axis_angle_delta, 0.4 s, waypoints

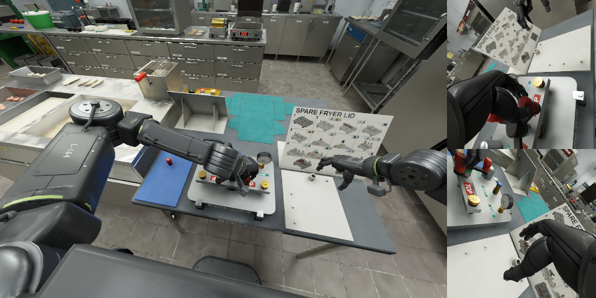R 443 -291 1001, 0 0 -100, 82 58 0, 70, tips 13 -2 105, 20 80 106, 5 81 105, -8 33 56, -18 33 50. L 398 -22 983, 0 -2 -100, -74 67 -1, 18, tips 13 -23 104, 20 -53 105, 5 -55 105, -9 -36 47, -18 -36 43. Base. Camera 131 13 1438, 64 12 -76, 18 -98 0

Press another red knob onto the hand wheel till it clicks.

right position: -0.1 0.0 0.0; gripper: 7.0; thumb: 0.0 0.0 0.0; index: 0.0 0.0 0.0; middle: 0.0 0.0 0.0; ring: 0.0 0.0 0.0; little: 0.0 0.0 0.0
left position: 0.1 0.4 1.2; gripper: 2.1; thumb: 0.0 0.1 0.0; index: 0.0 -0.1 0.0; middle: 0.0 -0.2 0.0; ring: 0.0 0.0 0.0; little: 0.0 0.0 0.0
base: 0.0 0.0 0.0
